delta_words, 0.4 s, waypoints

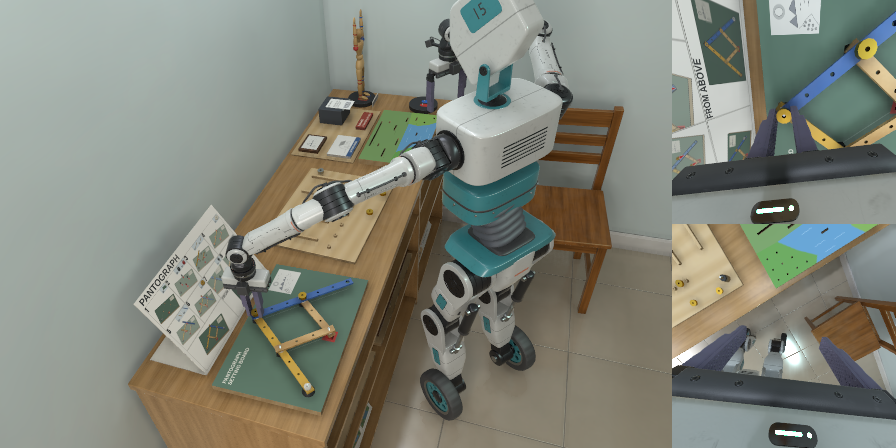R 311 1012 1778, 0 100 0, 84 0 53, 128. L -342 1280 1086, 0 100 0, 98 0 -19, 24. Base. Camera 1344, -5 66 75, 100 8 0

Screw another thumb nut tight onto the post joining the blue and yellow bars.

L right 0 cw 7 open 15 B500500500
